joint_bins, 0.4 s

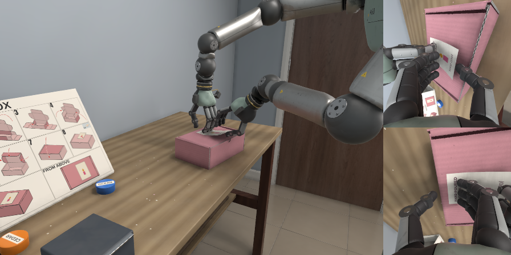R joints 83 16 -114 61 -63 5 -15, 628 -155 99, 3 -1 -100, -89 45 -3, 41, tips 0 -29 145, 23 28 147, 0 29 147, -23 29 147. L joints 27 13 -68 97 3 -64 46, 532 -109 115, 62 -29 -73, -66 31 -68, 32, tips 0 26 145, 23 -24 147, 0 -24 147, -23 -24 147. Torso joints 868. Base. Camera 420 866 423, 23 -93 -30, -97 -24 2

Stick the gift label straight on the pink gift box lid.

128 128 128 129 128 127 128 88 128 128 128 128 129 127 128 127 128 128 128 128 111 111 166 127 87 103 123 65 128 128 128 128 128 128 128 128 128 128 128 128 128 128 128 128
